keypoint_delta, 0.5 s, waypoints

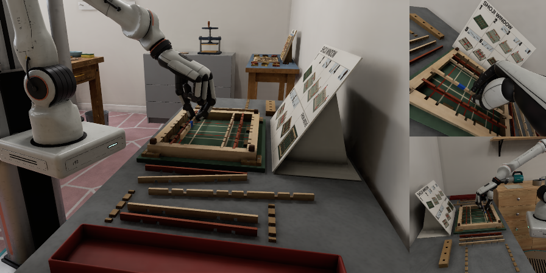R -26 251 897, 6 100 0, 98 -6 -18, 1, tips 21 56 176, 34 78 178, 9 78 178, -14 57 87, -30 57 78. Camera 314, 0 34 94, 100 0 0

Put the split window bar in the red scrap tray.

R501493500503500499495500501t501516495i498492497m499492496r499502494l500502495
